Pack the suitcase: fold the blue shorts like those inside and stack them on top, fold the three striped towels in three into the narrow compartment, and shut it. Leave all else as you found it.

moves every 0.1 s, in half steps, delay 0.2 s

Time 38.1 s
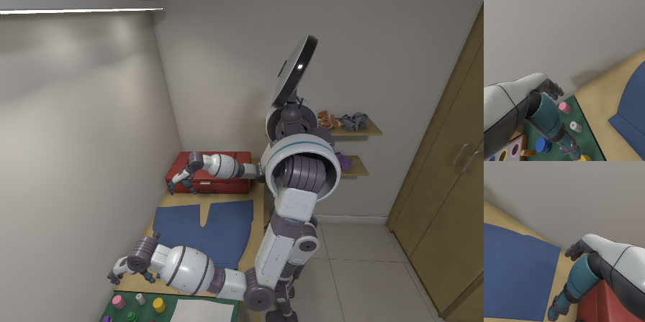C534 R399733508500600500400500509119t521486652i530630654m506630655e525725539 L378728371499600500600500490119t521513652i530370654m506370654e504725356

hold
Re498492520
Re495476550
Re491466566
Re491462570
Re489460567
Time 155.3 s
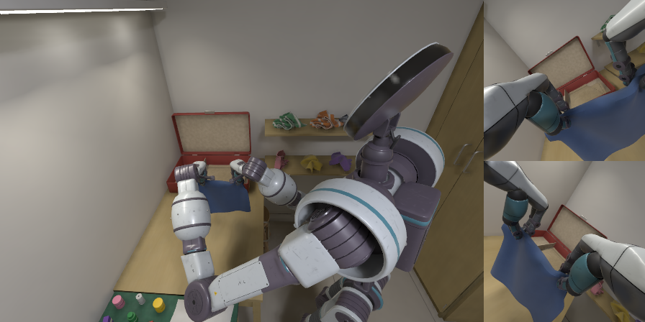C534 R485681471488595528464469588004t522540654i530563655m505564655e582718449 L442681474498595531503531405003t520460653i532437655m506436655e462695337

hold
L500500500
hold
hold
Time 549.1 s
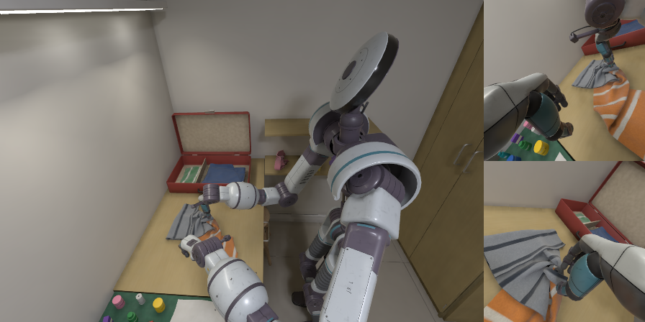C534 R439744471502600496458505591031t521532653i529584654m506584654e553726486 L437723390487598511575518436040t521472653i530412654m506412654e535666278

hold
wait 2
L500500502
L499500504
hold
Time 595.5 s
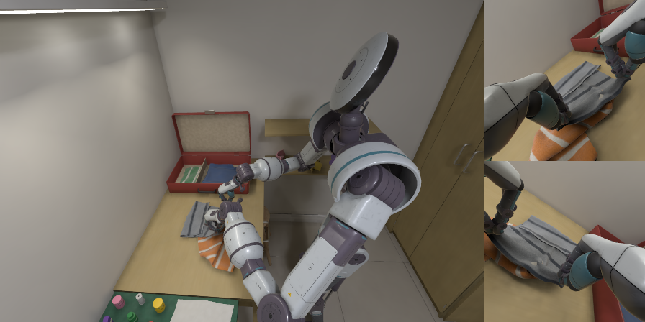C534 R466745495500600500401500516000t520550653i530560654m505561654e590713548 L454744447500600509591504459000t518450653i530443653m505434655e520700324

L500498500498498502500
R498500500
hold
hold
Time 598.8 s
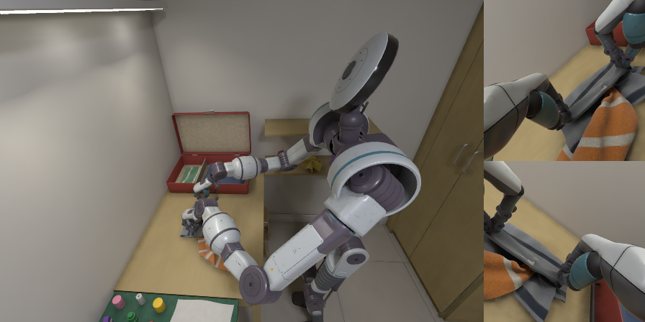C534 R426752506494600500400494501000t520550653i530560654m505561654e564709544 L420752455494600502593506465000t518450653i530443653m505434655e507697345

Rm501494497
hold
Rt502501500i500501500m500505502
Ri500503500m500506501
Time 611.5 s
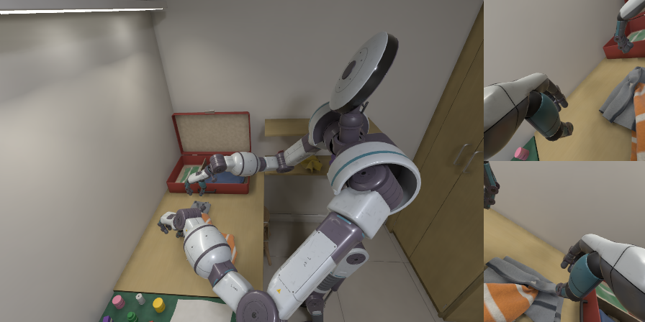C534 R427725494485599501402485510038t521529653i530587654m506587654e560710541 L408722420483598509584519450038t522471653i530413655m506413654e508674309

R587500470500502490500 L567498423497508493500e552468422
R584502472500502492500 L572500426497508493500e556468424
R582504471500504492500 L575502431497510495500e557466427
R584508472500504490500 L578504434497510495500e559464429
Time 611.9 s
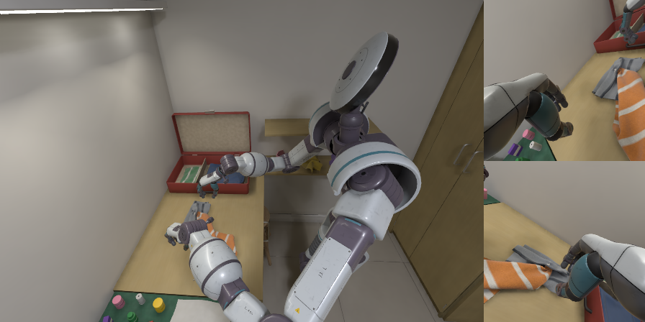C534 R446725487490600501401490511038t521529653i530587654m506587654e569712542 L423722403487599508582515444038t522471653i530413655m506413654e519667291

R580506471500502492500 L581500438497508493500
R578506472500502492500 L583500441499508494500
R573508475500502492500e534504504 L579502450499508496500
R562508479499502494500 L571502457497506495500
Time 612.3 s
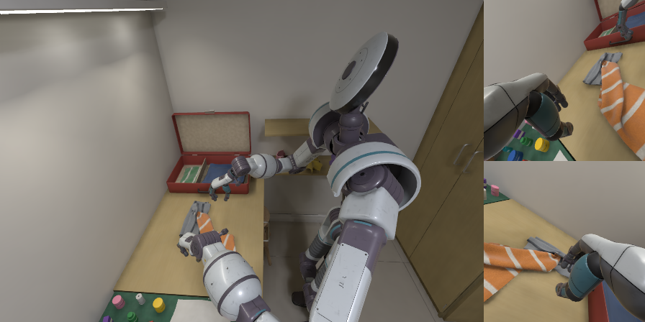C534 R464726481496600500401496514038t521529653i530587654m506587654e579715542 L440722389490599507578512439038t522471653i530413655m506413654e533659276

R547506484499500494500 L554500469499504496500
R533508489 L540504478499504496500
R516504493 L521502488
R505502497
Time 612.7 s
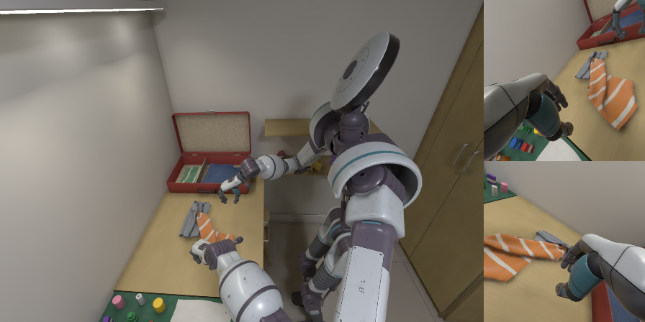C534 R475727478499600500401499514038t521529653i530587654m506587654e585716543 L453722382492600506576510436038t522471653i530413655m506413654e542653269

hold
hold
hold
B493500499
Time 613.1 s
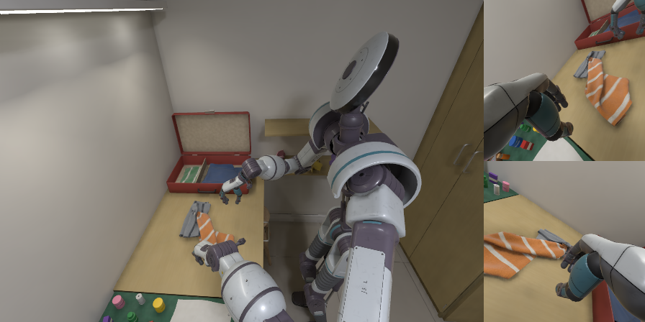C534 R476728477499600500401499514038t521529653i530587654m506587654e585716543 L454722381493600506576509435038t522471653i530413655m506413654e543653268

B479501498
B464503498
B453503498
B448503498
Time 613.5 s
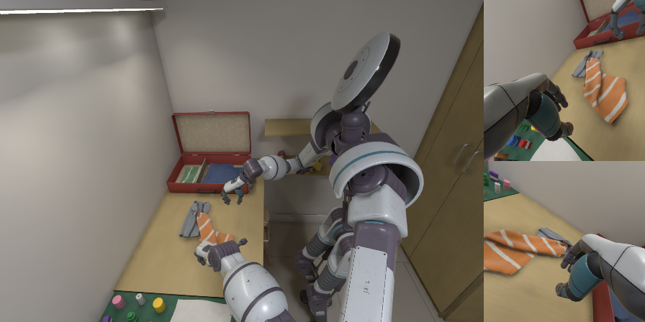C534 R482729477500600500401500514038t521529653i530587654m506587654e593716542 L460723381494600505576508435038t522471653i530413655m506413654e550653267

B451503497
L498502502 B461503498
B476502499
hold
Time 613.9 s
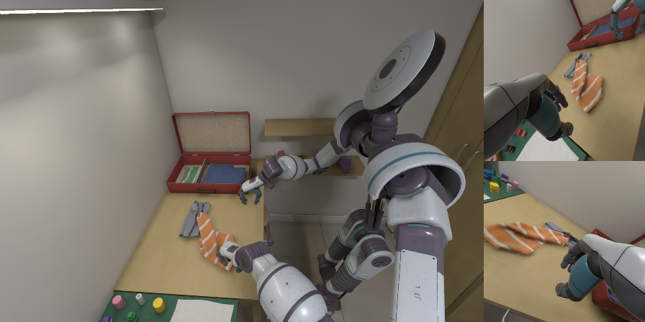C534 R507727474499600500401499515038t521529653i530587654m506587654e615716539 L484722378492600506575510435038t522471653i530413655m506413654e570653265

hold
hold
hold
hold
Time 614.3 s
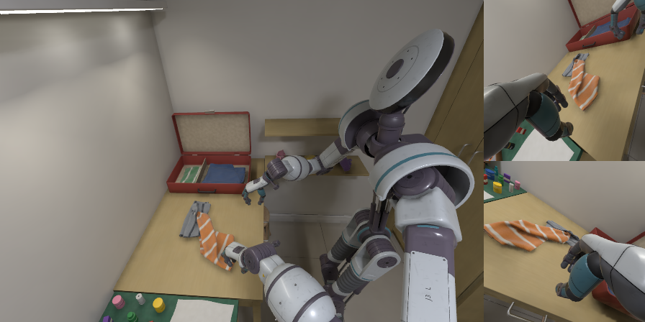C534 R506728474500600500401500515038t521529653i530587654m506587654e617716538 L484723378493600506575509435038t522471653i530413655m506413654e571653264

hold
hold
hold
hold
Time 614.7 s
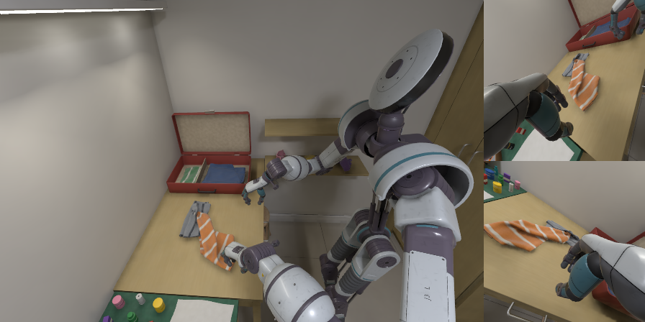C534 R507727474499600500401499515038t521529653i530587654m506587654e617716538 L485722378493600506575509435038t522471653i530413655m506413654e571653264

hold
R491496486t500502500i500499500m500498500 L499494496
R482496469i499500500m500499500 L494490490
R472500453500498500500t500507499i500497500m500498500 L489492485
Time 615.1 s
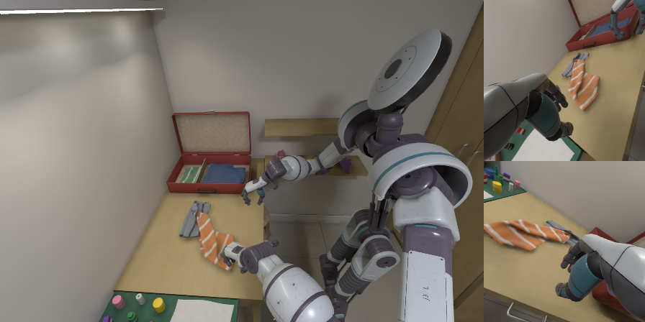C534 R507728474499600500401499515038t521529653i530587654m506587654e617716538 L484722378493600506575509434038t522471653i530413655m506413654e571653264

R464506443500496500500t500501500i500498500 L486496480
R460510434t500502500i500499500 L484494478
R458514429500498500500t500497500 L484490478
R459518427500496500500t500498500 L485492476
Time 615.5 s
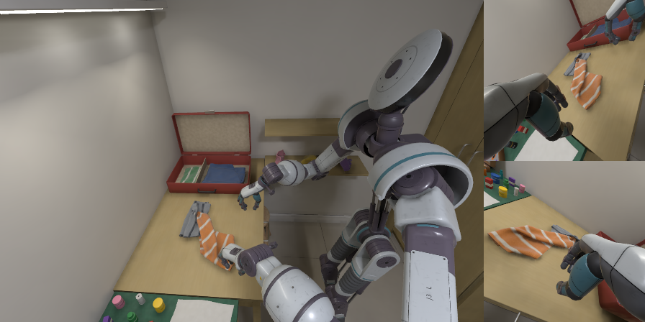C534 R499728461500600500401500513032t521533653i530585654m506585654e605720527 L481720374493600506575509434038t522471653i530413655m506413654e572651263

R459520427 L485492476
R461524428500496502500e458508450 L485492476
R461524428500496502500 L485490476500498500500
R462530430500498502500 L485490476
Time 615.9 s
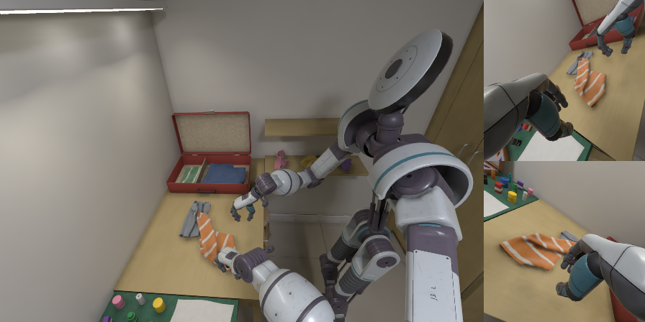C534 R491732447500600500401500511034t521531653i530585654m506585654e597722517 L478719370493600506575509434038t522471653i530413655m506413654e573649262

R464532431499498504500 L483490476
R470540434501498506500 L485492476
R471544436500500508500 L484494478
R475546445 L486494480
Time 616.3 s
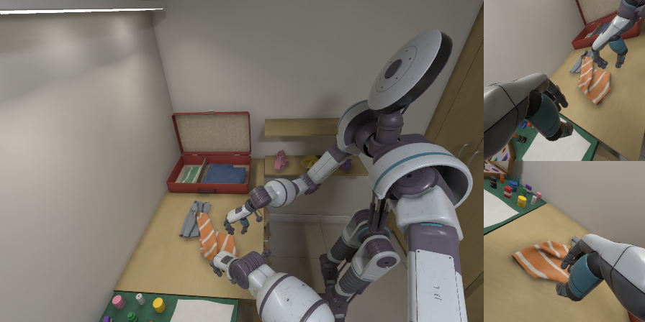C534 R482740430498600501400498509034t521531653i530585654m506585654e589724502 L474716364493600506576509435038t522471653i530413655m506413654e574646261

R479542454499500506500e494504470 L489494483
R485532466e496502483 L493494486
R491522477499500504500 L494496490
R496514491
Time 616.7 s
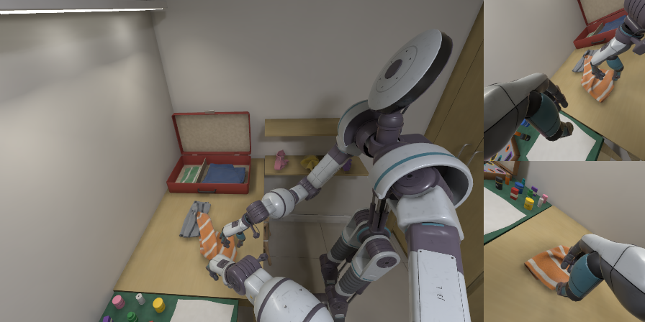C534 R477748420495600501401495509034t521531653i530585654m506585654e587725496 L472715360493600506576509435038t522471653i530413655m506413654e575645260

hold
hold
hold
hold
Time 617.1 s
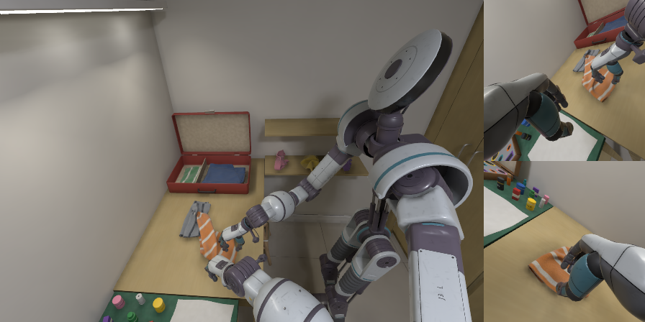C534 R476750418494600500401494510034t521531653i530585654m506585654e587726494 L472715359493600506576509435038t522471653i530413655m506413654e575645260

hold
R502502498 L500502498
hold
L502502498
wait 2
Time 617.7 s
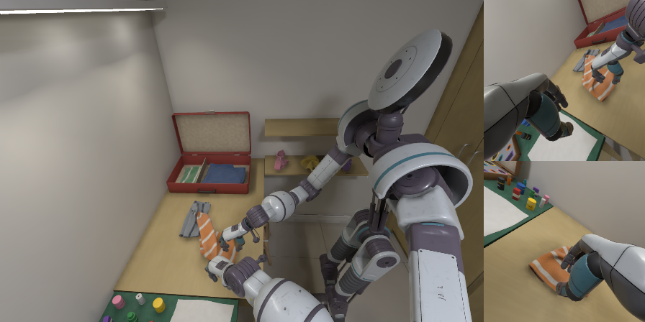C534 R477751418494600500401494510034t521531653i530585654m506585654e587726494 L472715359493600506576509435038t522471653i530413655m506413654e575645260

R500508500
R502516500
R506526499
R506532499500500502500
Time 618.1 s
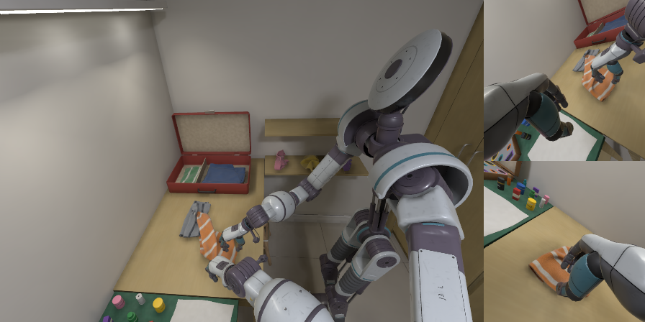C534 R477752418494600500401494510034t521531653i530585654m506585654e588726494 L472715359493600506576509435038t522471653i530413655m506413654e575645260

R504536499
R502536500
R500528500
R500518500
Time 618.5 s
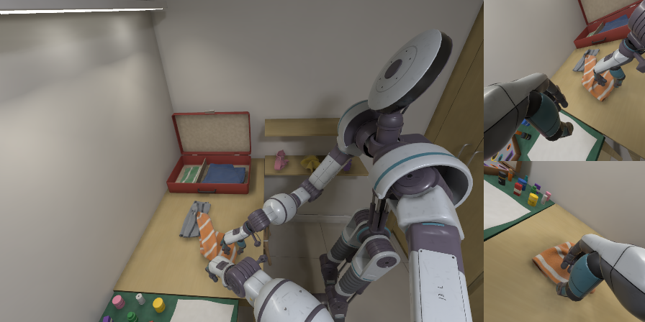C534 R478758417493600500401493510034t521531653i530585654m506585654e590727494 L472715359493600506576509435038t522471653i530413655m506413654e575645260

hold
Ri500499501
hold
Rt500500501
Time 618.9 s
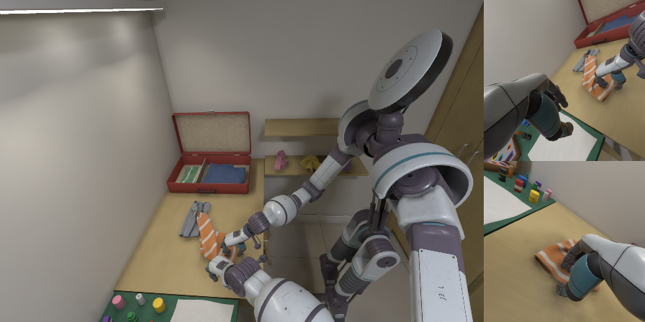C534 R478761417493600500401493510034t521531653i530585654m506585654e591728493 L472715359493600505576509435038t522471653i530413655m506413654e575645260

hold
R500506500502500502500i501496500m500498500
R498508502t500503500i500493499m500495500
R496508501502500502500t501505500i500492499m500495500
